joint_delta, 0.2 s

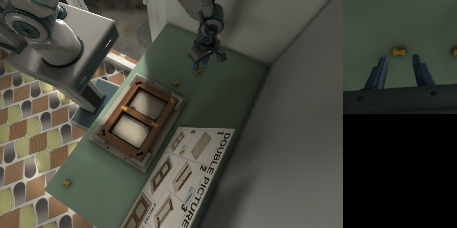R joints -22 44 -2 95 3 41 49, 574 194 899, 0 0 -100, -51 -86 0, 40. Torso joints 569. Base. Camera 639 -255 1522, -14 30 -94, 92 40 -1

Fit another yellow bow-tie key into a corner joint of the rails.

R493510496493507495522500 B500500500
